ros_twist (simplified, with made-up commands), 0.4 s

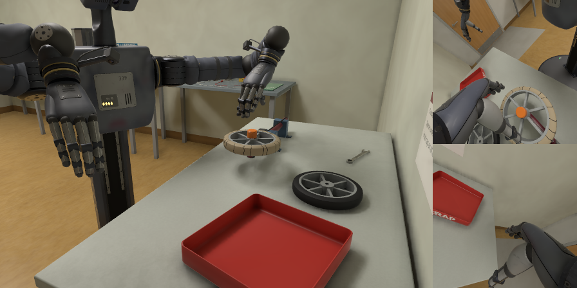R 560 -179 221, 0 0 -100, 100 0 0, 96, tips 15 -12 123, 21 106 124, 4 106 125, -13 107 122, -28 104 102. L 399 342 214, -8 11 -99, -24 96 12, 96, tips 15 12 123, 21 -106 124, 4 -106 125, -13 -107 122, -28 -104 102. Base. Camera 1120 -264 434, -79 51 -35, 55 84 0

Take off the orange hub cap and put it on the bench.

right_twist: {linear: {x: 0.000, y: 0.000, z: 0.000}, angular: {x: 0.00, y: 0.00, z: 0.00}}
right_gripper: {position: 0.096}
right_thumb: {thumb_x: 0.000, thumb_y: 0.000, thumb_z: 0.000}
right_index: {index_x: 0.000, index_y: 0.000, index_z: 0.000}
right_middle: {middle_x: 0.000, middle_y: 0.000, middle_z: 0.000}
right_ring: {ring_x: 0.000, ring_y: 0.000, ring_z: 0.000}
right_little: {little_x: 0.000, little_y: 0.000, little_z: 0.000}
left_twist: {linear: {x: 0.007, y: 0.003, z: -0.006}, angular: {x: -0.13, y: -0.06, z: -0.35}}
left_gripper: {position: 0.096}
left_thumb: {thumb_x: 0.000, thumb_y: 0.000, thumb_z: 0.000}
left_index: {index_x: 0.000, index_y: 0.000, index_z: 0.000}
left_middle: {middle_x: 0.000, middle_y: 0.000, middle_z: 0.000}
left_ring: {ring_x: 0.000, ring_y: 0.000, ring_z: 0.000}
left_little: {little_x: 0.000, little_y: 0.000, little_z: 0.000}
cmd_vel: {linear: {x: 0.000, y: 0.000}, angular: {z: 0.000}}
